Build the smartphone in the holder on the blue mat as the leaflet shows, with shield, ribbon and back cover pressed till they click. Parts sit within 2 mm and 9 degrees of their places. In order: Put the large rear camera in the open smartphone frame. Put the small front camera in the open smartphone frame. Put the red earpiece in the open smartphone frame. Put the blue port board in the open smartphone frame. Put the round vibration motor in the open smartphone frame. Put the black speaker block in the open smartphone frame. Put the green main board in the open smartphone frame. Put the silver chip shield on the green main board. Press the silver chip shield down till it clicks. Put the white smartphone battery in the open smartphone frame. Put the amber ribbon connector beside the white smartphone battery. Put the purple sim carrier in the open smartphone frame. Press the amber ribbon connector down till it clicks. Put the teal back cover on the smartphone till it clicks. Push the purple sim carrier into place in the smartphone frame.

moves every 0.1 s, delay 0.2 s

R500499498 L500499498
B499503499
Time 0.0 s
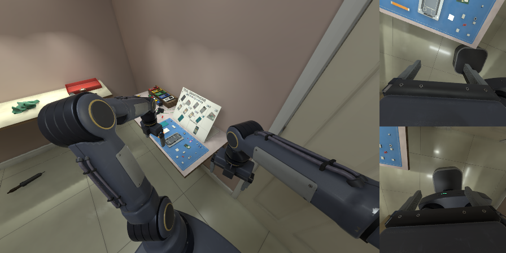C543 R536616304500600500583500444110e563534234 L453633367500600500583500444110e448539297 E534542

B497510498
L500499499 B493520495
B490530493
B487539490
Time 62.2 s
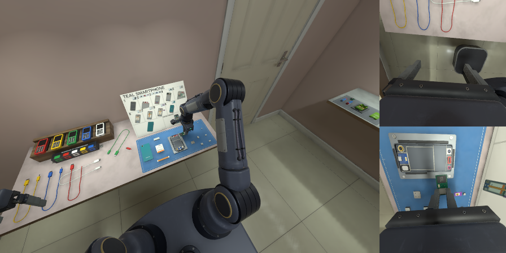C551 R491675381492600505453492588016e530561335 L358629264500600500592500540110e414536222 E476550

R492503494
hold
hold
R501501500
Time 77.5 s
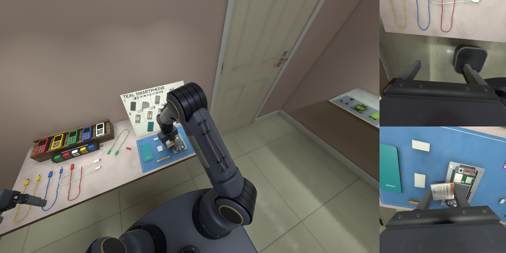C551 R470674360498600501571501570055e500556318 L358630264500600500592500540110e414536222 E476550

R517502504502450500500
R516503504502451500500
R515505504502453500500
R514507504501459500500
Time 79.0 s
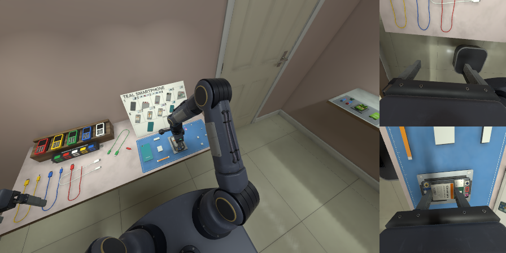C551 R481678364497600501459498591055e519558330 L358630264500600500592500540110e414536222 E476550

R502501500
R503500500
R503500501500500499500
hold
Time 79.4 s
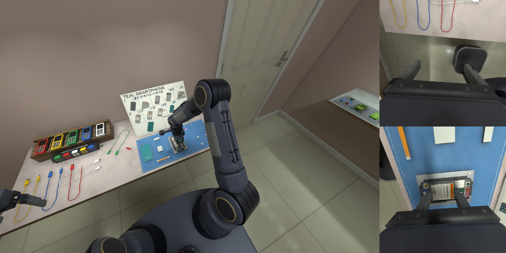C551 R481679364496600502459497591055e519558331 L358630264500600500592500540110e414536222 E476550

R502500500501500498500
R502500500501500498500
R502500498501500498500
R502500497
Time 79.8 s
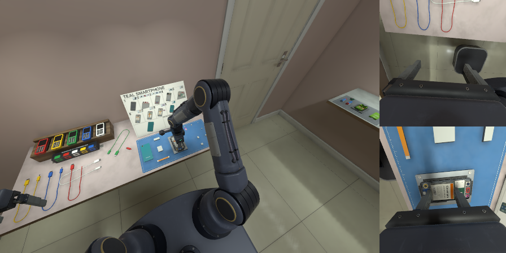C551 R481680364497600502459497591055e518559331 L358630264500600500592500540110e414536222 E476550

hold
hold
hold
R501500499500500500510
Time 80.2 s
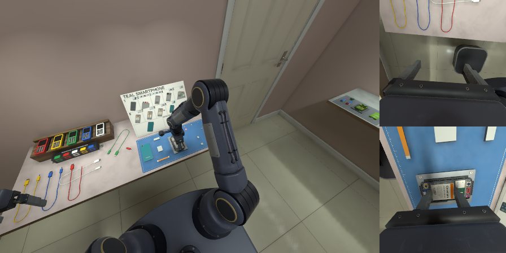C551 R482680363499600503459497591055e517558330 L358630264500600500592500540110e414536222 E476550

R501500499500500500505
hold
hold
hold
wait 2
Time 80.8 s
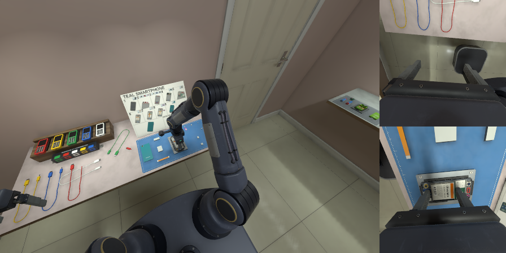C551 R482680363499600503459497591065e517558330 L358630264500600500592500540110e414536222 E476550

hold
hold
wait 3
R501496500
R500491498
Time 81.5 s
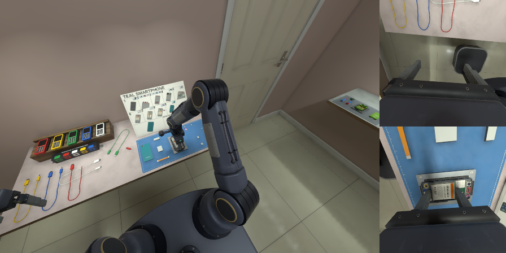C551 R482680363499600503459497591060e517558330 L358630264500600500592500540110e414536222 E476550

R492487488
R483487477499500500460e488489485
R475491467499500500460e481491482
R471495463499500500460
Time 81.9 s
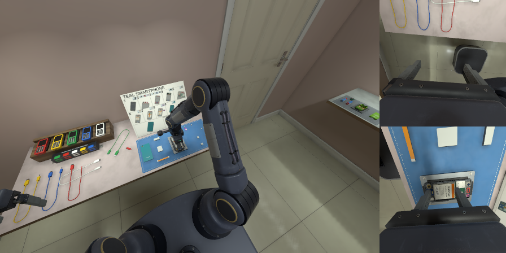C551 R479676360499600503459497591060e517556328 L358630263500600500592500540110e414536222 E476550

R471500461
R471503462499500500500
R476508467499500500466
R481510475499500500500
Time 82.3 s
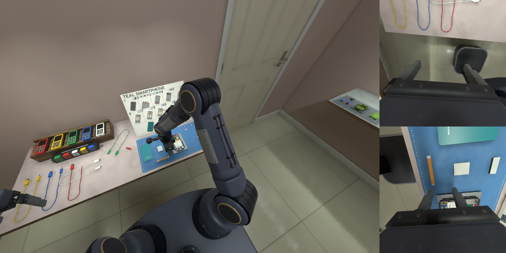C551 R467675346500600501459499591041e508553321 L358630264500600500592500540110e414536222 E476550

R490507485
hold
hold
hold
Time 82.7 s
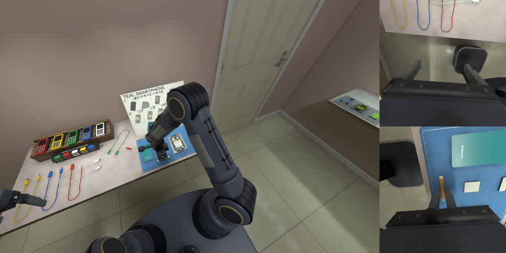C551 R461678337500600500459500591015e500555317 L358630264500600500592500540110e415536222 E476550

hold
hold
R501504500
R501509500
R501509499
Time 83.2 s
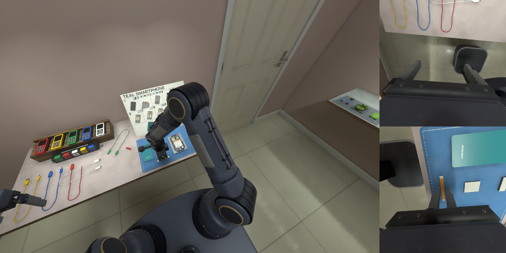C551 R461678337500600500459500591015e500555317 L358630264500600500592500540110e414536222 E476550

R501506499
hold
hold
R501499500500500500494
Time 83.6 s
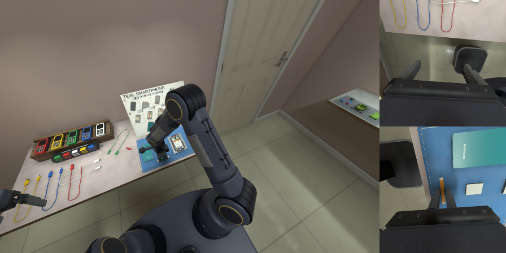C551 R461681337500600500459500591015e499557318 L358630264500600500592500540110e414536222 E476550

hold
hold
hold
R501499499500500500497
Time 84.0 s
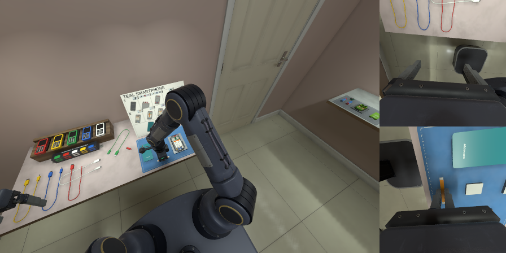C551 R461681337500600500459500591008e499557318 L358630264500600500592500540110e414536222 E476550

hold
hold
R501500500
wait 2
R501494500
R502488501500502500500
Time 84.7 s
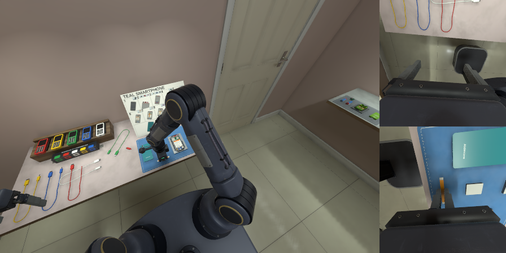C551 R461681337500600500459500591008e499557318 L358630264500600500592500540110e414536222 E476550

R507484508500516500500
R514486516500532500500
R519489524500542500500
R522494527500546500500
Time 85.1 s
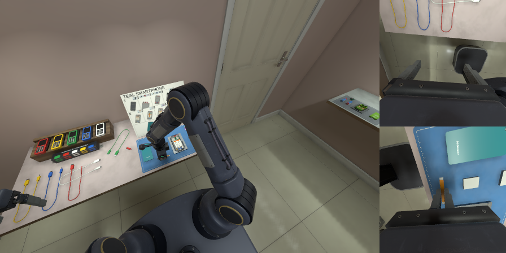C551 R462677339500600500473500596008e501554317 L358630264500600500592500540110e414536222 E476550

R523497528500546500500
R524499529500546500500
R524501529500546500500
R524504529500546500500e495507505
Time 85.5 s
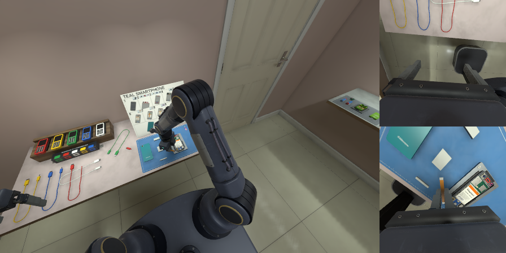C551 R471675350500600500537500593008e503553317 L358630264500600500592500540110e414536222 E476550

R521507527500543500500
R518508522501537500500
R512506513501523500500
R505502504500509500500
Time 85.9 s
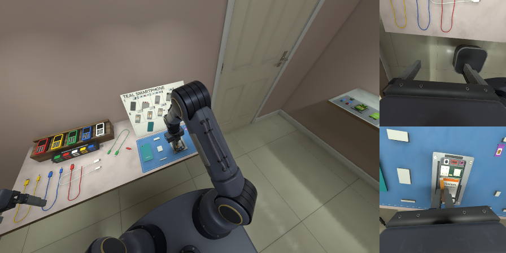C551 R479677362500600499585500553008e502555319 L358630264500600500592500540110e414536222 E476550

hold
hold
hold
hold
hold
